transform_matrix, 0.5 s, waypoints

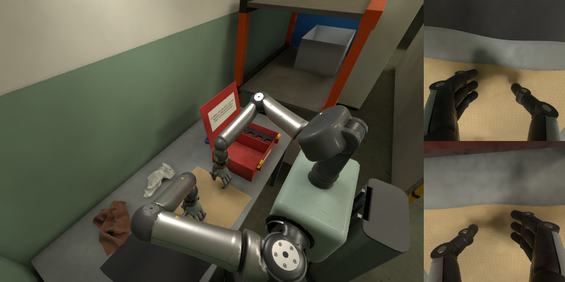R 480 -138 29, 0 0 -100, -100 -1 0, 59, tips 0 -39 145, 23 38 147, 0 38 147, -23 38 147. L 477 122 29, 0 -1 -100, 100 -1 0, 60, tips 0 40 145, 23 -38 147, 0 -38 147, -23 -38 147. Base. Camera 118 457 1016, 42 -60 -69, -82 -57 -1
right matrix: 0.011 -1.000 -0.001 0.480 -1.000 -0.011 0.001 -0.138 -0.001 0.001 -1.000 0.029; gripper: 0.059; thumb: 0.000 -0.039 0.145; index: 0.023 0.038 0.147; middle: 0.000 0.038 0.147; ring: -0.023 0.038 0.147
left matrix: 0.009 1.000 0.004 0.477 1.000 -0.009 -0.005 0.122 -0.005 0.004 -1.000 0.029; gripper: 0.060; thumb: 0.000 0.040 0.145; index: 0.023 -0.038 0.147; middle: 0.000 -0.038 0.147; ring: -0.023 -0.038 0.147
base: 0.000 0.000 0.000

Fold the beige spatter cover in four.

right matrix: 0.011 -1.000 -0.001 0.479 -1.000 -0.011 0.001 -0.138 -0.001 0.001 -1.000 0.024; gripper: 0.060
left matrix: 0.008 1.000 0.005 0.477 1.000 -0.008 -0.005 0.122 -0.005 0.005 -1.000 0.025; thumb: 0.000 0.039 0.145; index: 0.023 -0.038 0.146; middle: 0.000 -0.038 0.146; ring: -0.023 -0.038 0.146
